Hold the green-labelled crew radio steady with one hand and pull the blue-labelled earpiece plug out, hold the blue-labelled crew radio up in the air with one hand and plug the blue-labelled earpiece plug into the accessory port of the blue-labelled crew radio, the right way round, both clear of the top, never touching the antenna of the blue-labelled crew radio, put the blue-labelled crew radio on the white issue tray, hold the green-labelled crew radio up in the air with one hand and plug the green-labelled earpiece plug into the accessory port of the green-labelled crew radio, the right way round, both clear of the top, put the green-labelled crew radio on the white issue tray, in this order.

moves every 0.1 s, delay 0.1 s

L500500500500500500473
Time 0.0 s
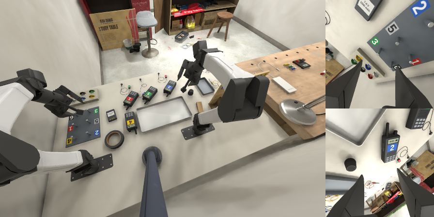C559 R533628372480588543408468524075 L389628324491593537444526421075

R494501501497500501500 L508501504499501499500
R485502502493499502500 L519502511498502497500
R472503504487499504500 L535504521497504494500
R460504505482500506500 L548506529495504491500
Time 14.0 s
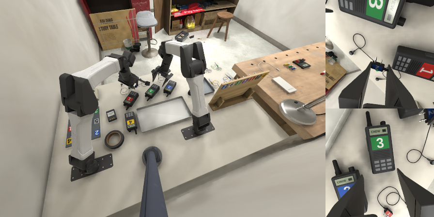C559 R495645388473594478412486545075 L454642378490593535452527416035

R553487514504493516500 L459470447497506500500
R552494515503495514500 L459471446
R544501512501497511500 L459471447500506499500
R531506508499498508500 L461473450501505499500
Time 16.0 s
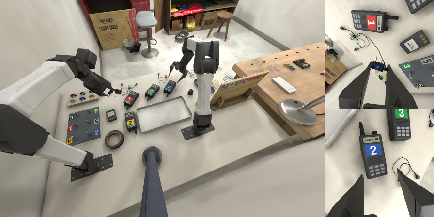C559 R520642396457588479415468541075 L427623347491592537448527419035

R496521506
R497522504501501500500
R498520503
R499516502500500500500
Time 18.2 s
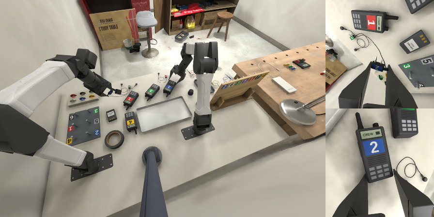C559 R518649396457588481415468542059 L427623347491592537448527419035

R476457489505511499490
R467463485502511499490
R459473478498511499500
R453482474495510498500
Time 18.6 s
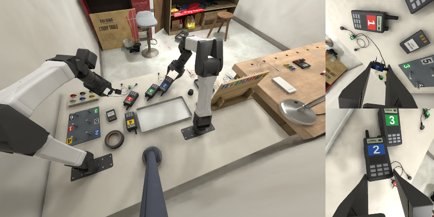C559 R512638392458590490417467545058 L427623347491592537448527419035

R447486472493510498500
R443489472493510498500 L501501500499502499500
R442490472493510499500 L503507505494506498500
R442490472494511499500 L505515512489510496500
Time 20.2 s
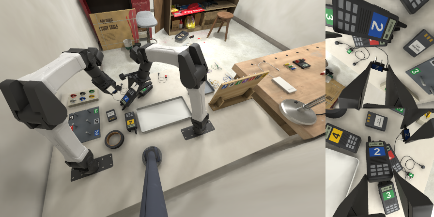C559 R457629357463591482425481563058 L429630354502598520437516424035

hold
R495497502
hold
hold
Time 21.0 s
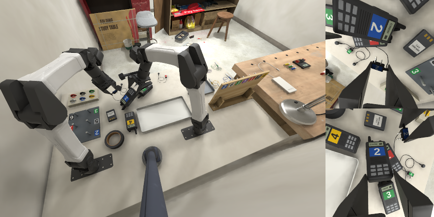C559 R457629357463591483425482564058 L429630354502598520437516424035

L505507505509504492500
L507505510513505490500
L509505514515505489500
L509504517516505489500
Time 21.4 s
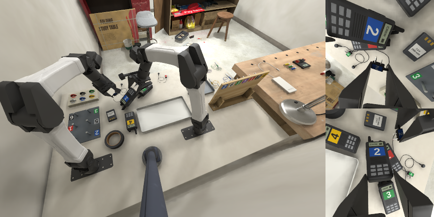C559 R457629357463591483425482564058 L429633353508597523437523426035

L509504518517505489500
L509503518517505488500
L510503518517505488500
L510502518518505488500
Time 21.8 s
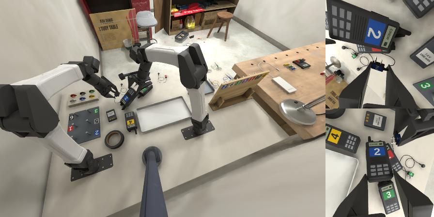C559 R457629357463591483425482564058 L431637354518593532438536430035

L510501518518505488500
L510500519518505489500
L509500519518505489500
L509500519518505489500
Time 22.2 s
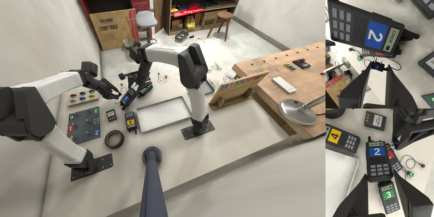C559 R457629357463591483425482564058 L433640356528586542441550437035

L508500518518505489500
L509499517518505489500
L509497513
L510495510511504494500
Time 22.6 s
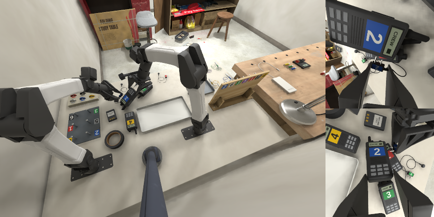C559 R457629357463591483425482564058 L435643359537578550445562444035

L509493508
L507493505
L504495503
hold
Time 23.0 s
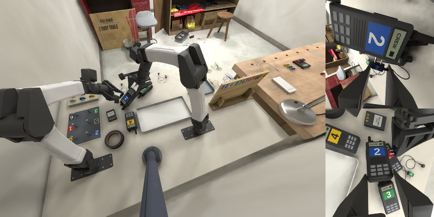C559 R457629357463591483425482564058 L437642360541574554445567450035

hold
hold
hold
hold
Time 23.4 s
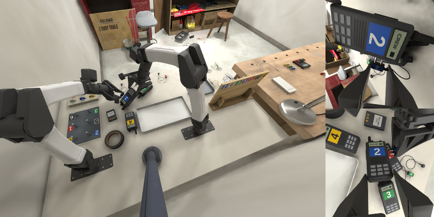C559 R457629357463591483425482564058 L437642360541573554445567450035

L502494502504503498500
L503492501506505497500
L505493500
L507494498
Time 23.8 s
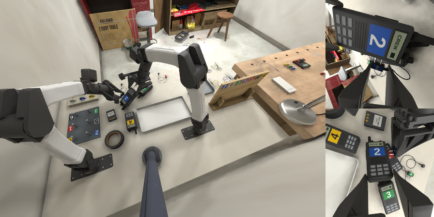C559 R457629357463591483425482564058 L437641360543572555446569452035

R495497502 L507496497503504498500
R494497503500501503500 L506497497
R493497505501502504500 L504498496501503498500
R491496507502502504500 L503499494500502498500
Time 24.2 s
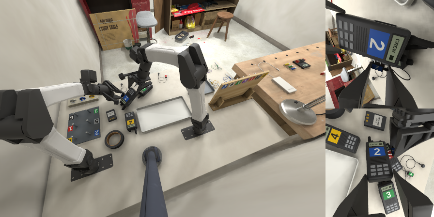C559 R457629358463591483426482564058 L439641359545571555446570454035

R491496508503502505500 L504497494
R490496508 L506495495500503498500
L508496496
L508497498500504498500
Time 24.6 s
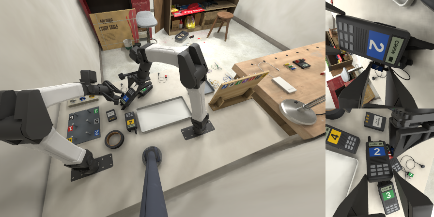C559 R457629358462591483426481564058 L439641358545570555446570454035

L507499498499503498500
R491496508 L505501497498503497500
R491496509503503505500 L504502496
R490496509 L503501493
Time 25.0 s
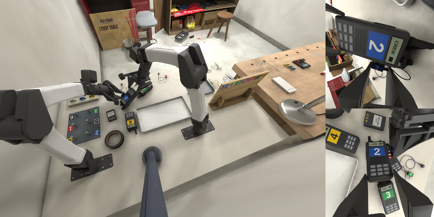C559 R457629358462591483426481564058 L439641359545571554445570455035

R488495511504503506500 L506498491497503496500
R487494513505504506500 L510496490497504496500
R487494514
L510496490
hold
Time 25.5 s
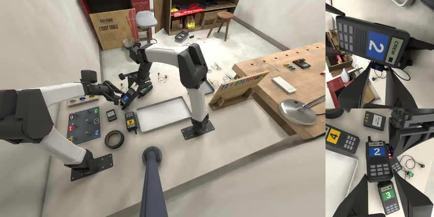C559 R457629358462591483426481564058 L439642358546571554445570455035

hold
R481491521508505509500 L514498481495504494500
R476489528510507512500 L520500472492505493500
R471485535513508514500 L523501467490506491500
R465482542516510517500 L525501464487507489500
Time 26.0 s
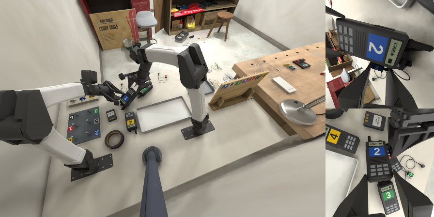C559 R457629358462591483426481565058 L440641357545571554445570455035

R460478549519512519500 L527501461485509487500
R455474555521513522500 L528500457482510485500
R451470560523514524500 L530499454478510483500
R448467564525515526500 L531499451474510482500
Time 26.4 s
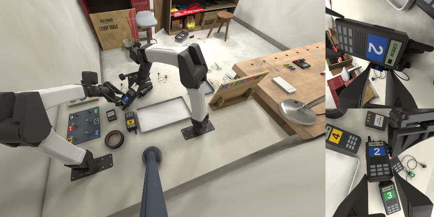C559 R457629358462591483426481565058 L441642356545571554445570454035

R447467566525516526500 L532498450479512482500
R447466565525515527500 L532498451486514483500
R447465564524515527500 L531498451485512485500
R447465564524515527500 L530497452482511486500
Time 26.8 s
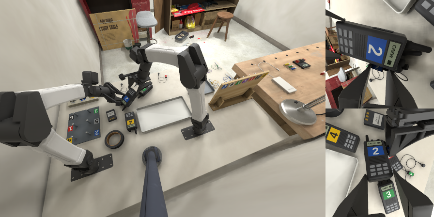C559 R457630359462591485427480565059 L441643354545573552447568450035

R449465558523513527460 L529491461487515484500
R449465556522512527460 L529491462489518484500
R448464555522511528460
hold
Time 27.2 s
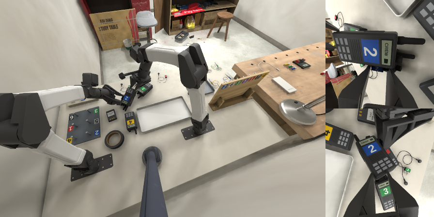C559 R456629362461592490429477567018 L440645352541577549453564439036

hold
hold
R494493508
L505495498501503496500
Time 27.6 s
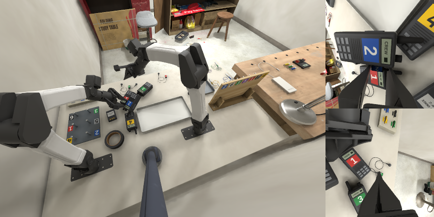C559 R444622374442581508442452566000 L448643343558573536450567444036

hold
R500500500500500500500 L500500500500500500500
hold
hold
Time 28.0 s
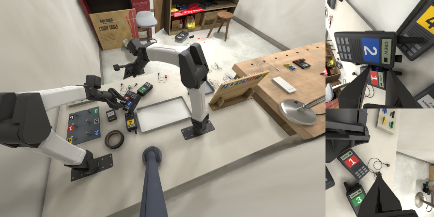C559 R443621374441580509443451566000 L448642343559573535450567445036

hold
hold
R505498497498500499540 L502496501500501501500
R510496493496500497540 L502493501499502502500
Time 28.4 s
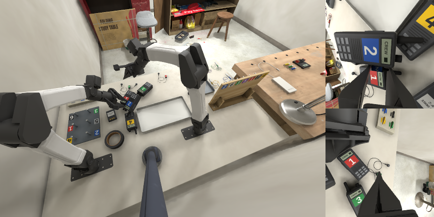C559 R443621374441580509443451566000 L448643343558573535450566444036

R517494487494499495540 L503488503499503504500
R524492482491499493540 L504486504499504506500
R527491478489498491524 L504486503498504508500
R529492476488498490500 L504487501497504509500
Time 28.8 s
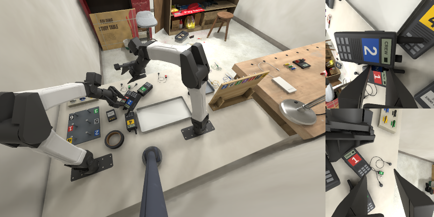C559 R446620373443582507442454567071 L448640345556575535447565446036

R530492474487498490500 L503488500496505510500
R531494473487498490500 L503488500495505511500
R531495472486498489500 L503489500494506513500
R531497472486497489500 L504489500494507515500
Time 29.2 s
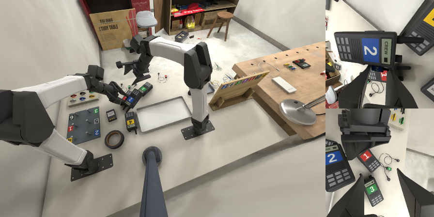C559 R453618368450586499438465571074 L450635347551580532439559448036

R531498472486497489500 L503490500494507516500
R531499471486497490500 L502491499493507517500
R532499471486497490500 L501492499493507518500
R531500472487498491500 L500492499493507518500
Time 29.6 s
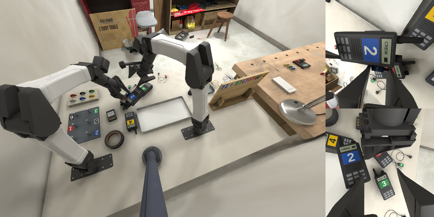C559 R461617362459590488435480573074 L452631349541587527428549451036

R528500475488498491500 L499493497494507516500
R523499479490498493500 L499495495494506514500
R516498485
hold
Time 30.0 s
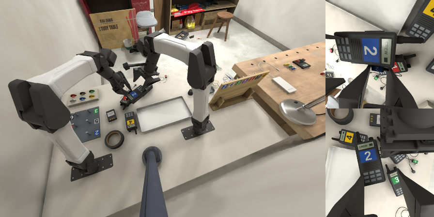C559 R469618356467592478433493574074 L454628351530593522419536454036

R506498493497499499500
hold
hold
hold
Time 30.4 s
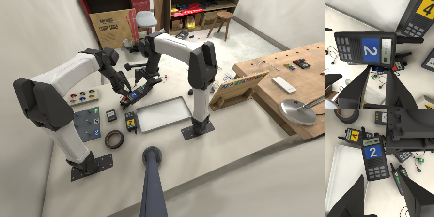C559 R471618354469592475432497574074 L453628350525595518416530455036

hold
hold
hold
hold
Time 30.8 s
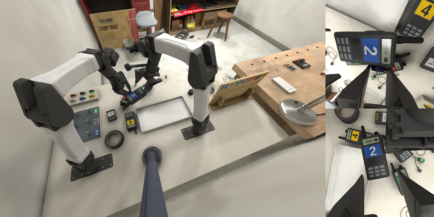C559 R471618354469592475432497574074 L453628349524595518416530454036

R494500497500499504500
R488503496501499506500
R487508496502499507500
R488513497502499507500
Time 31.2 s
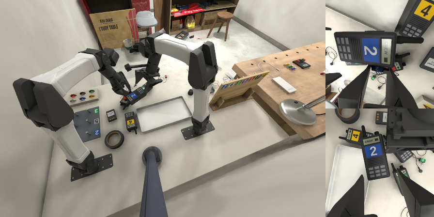C559 R471619353469592474432497573074 L453628349524595517416530454036

R492518499
R496521500501500503500
R497519501501500502500
R497515501500500501500
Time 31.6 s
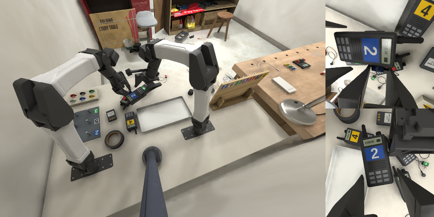C559 R470624352467591474431496572074 L453628349524595517416530454036

R497509501
hold
hold
R498502500500500501460
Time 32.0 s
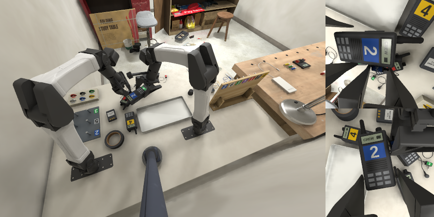C559 R470628352467591474431496572074 L453628349524595517416530454036

R498501500500500501460
R498501500500500501460
R498500500500500501490
R498500500500500501490
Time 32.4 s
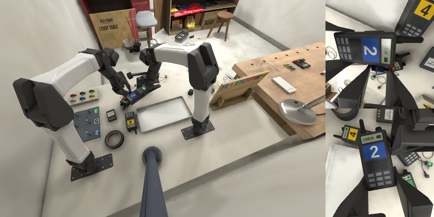C559 R470628352467591474431495572058 L453628349524596518416529454036

R498500500500500501490
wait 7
L500500500500500500500
hold
hold
hold
L500500500500500500510
L500500500500500500509
hold
hold
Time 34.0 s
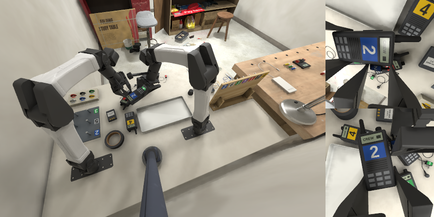C559 R470629352467591474431495572058 L452628349523596517416528454045

L502499501500500499500
R496498498499500503500 L502499501499499499500
R495497498 L501499501498496498500
L501500501495490497500
L501501499493485496500
L502501499492483495500
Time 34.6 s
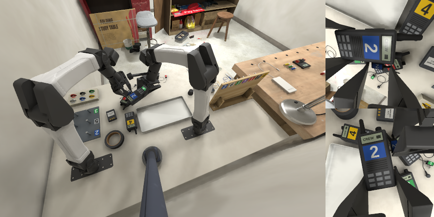C559 R470629351468591474431496572058 L452628350523596518417529452045

L502501499493484495500
hold
hold
hold
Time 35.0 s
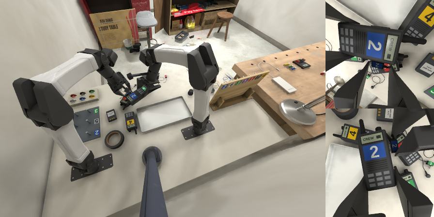C559 R470629351467591474431496572058 L452628350524596515426528439045

hold
L505501499499499499500
L506502499499501499500
L506503499
L506503499
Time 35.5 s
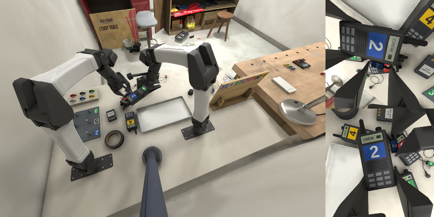C559 R470629351468591474431496572058 L452628350524596515426528438045

hold
L504502499
L504502500499500499500
R494495500
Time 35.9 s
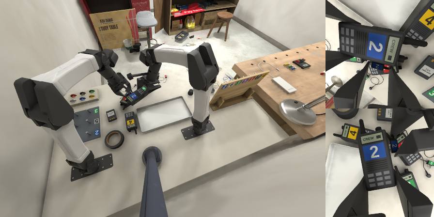C559 R470629351468591474431496572058 L453629350524596515426527439045

L503501501
hold
L503500500
L504500500
L504501500
L504501500499500499500
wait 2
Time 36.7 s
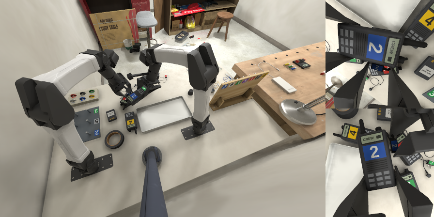C559 R470629351468591474431496572058 L453629349523596514425527439045

L503501500
hold
L503500500500500499460
L503500500500500499460
L503499500500500499461
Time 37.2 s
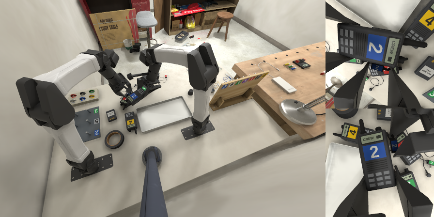C559 R470629351469591475431496572058 L453630350523596514425527439039

L502499500
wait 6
R484492510502504509500 L509497488495500496500
R475490521506507512500 L515495476490501493500
R470488528508508514500 L517494469487501491500
R465486533511510516500 L519492464485501490500
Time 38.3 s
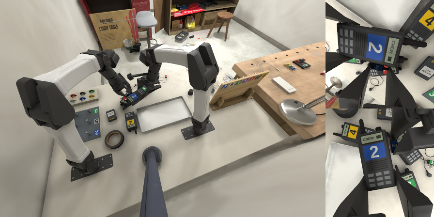C559 R471629352468591474431497573058 L454630349523596513425526439035

R461484539512511518500 L521490462483501488500
R457482544514513520500 L522488458480501487500
R454480548515514521500 L524486455476500487500
R452478551516515523500 L525485451473500486500
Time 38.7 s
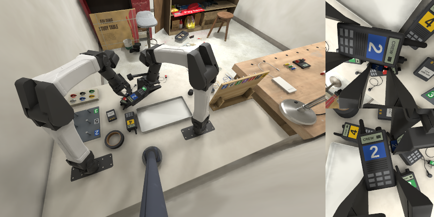C559 R470629352468591475432496573058 L454630348523596513426526438035

R451477552517515523500 L525486451477503485500
R451477553 L526487451482506484500
R450477553 L526487450481504486500
R450476554517516523500 L526486449478502488500
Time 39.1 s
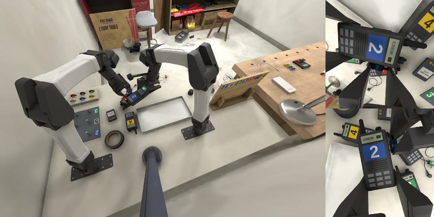C559 R470629352467591475432496573058 L454629347524596512426526437035

R450476554517516523500 L525486452476503485500
R450476554517516524500 L524485452475506480500
L525485452473506481500
L525485451472506483500
